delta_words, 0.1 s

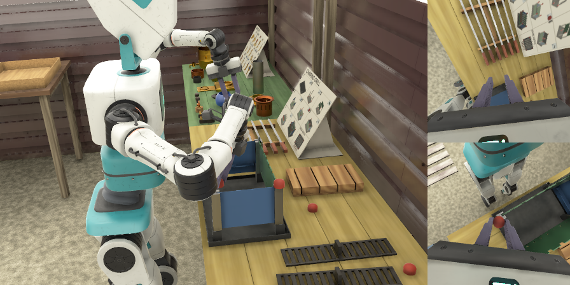R -25 694 1212, -26 95 17, 54 0 84, 32. L 43 647 1743, 24 97 2, 96 -24 -12, 34. Base. Camera 920, -2 43 90, 100 6 0

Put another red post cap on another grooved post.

R left 11 up 2 away 11 tipaway 1 ccw 7 tipleft 1 close 10 L up 1 tipaway 0 B500500500
